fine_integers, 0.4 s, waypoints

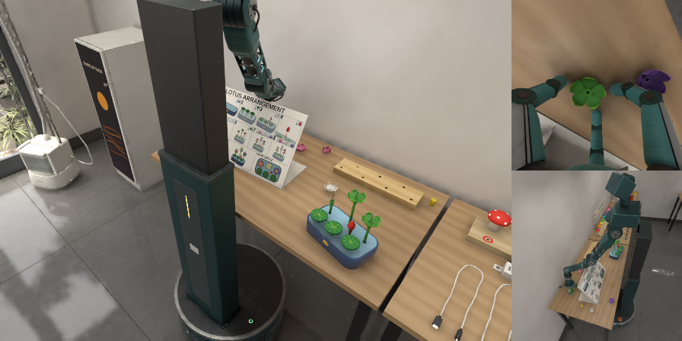R 467 197 18, 0 0 -100, 26 -97 0, 67, tips 0 -59 152, 29 16 153, -28 16 153. Base. Camera -657 -674 845, 62 50 -61, 63 -77 1
46700,19689,1836,31116,4134,-67,6681,0,-5943,15225,2858,1650,15262,-2830,1634,15267,0,0,0

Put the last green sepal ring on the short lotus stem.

46692,19690,1821,31137,4275,37,5634,0,-5243,15325,2423,1401,15301,-2385,1329,15268,25,0,10
